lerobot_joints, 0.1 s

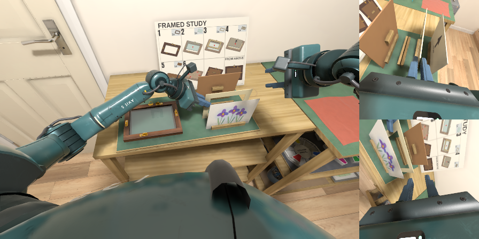R joints 52 45 -42 120 -131 78 -58, 532 -155 242, 68 31 -67, 62 26 74, 30. L joints 40 27 -45 93 -109 54 -30, 535 13 102, 32 -76 -57, -92 -39 0, 9. Torso joints 395. Base. Head 13 51. Camera 103 17 517, 61 14 -78, 22 -97 0
{"right_j1.pos": 52.5, "right_j2.pos": 45.0, "right_j3.pos": -41.9, "right_j4.pos": 119.5, "right_j5.pos": -131.0, "right_j6.pos": 77.7, "right_j7.pos": -57.6, "right_grip.pos": 28, "left_j1.pos": 40.0, "left_j2.pos": 27.3, "left_j3.pos": -45.4, "left_j4.pos": 93.2, "left_j5.pos": -108.5, "left_j6.pos": 54.1, "left_j7.pos": -29.9, "left_grip.pos": 8, "t1.pos": 395.2, "forward.pos": 0.0, "left.pos": 0.0, "turn_left.pos": 0.0, "pan.pos": 13.0, "tilt.pos": 50.9}

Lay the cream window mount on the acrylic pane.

{"right_j1.pos": 52.5, "right_j2.pos": 45.0, "right_j3.pos": -41.9, "right_j4.pos": 119.5, "right_j5.pos": -131.0, "right_j6.pos": 77.7, "right_j7.pos": -57.6, "right_grip.pos": 28, "left_j1.pos": 40.0, "left_j2.pos": 27.3, "left_j3.pos": -45.4, "left_j4.pos": 93.1, "left_j5.pos": -108.5, "left_j6.pos": 54.1, "left_j7.pos": -29.9, "left_grip.pos": 0, "t1.pos": 395.2, "forward.pos": -0.1, "left.pos": -0.1, "turn_left.pos": 0.0, "pan.pos": 12.9, "tilt.pos": 50.9}
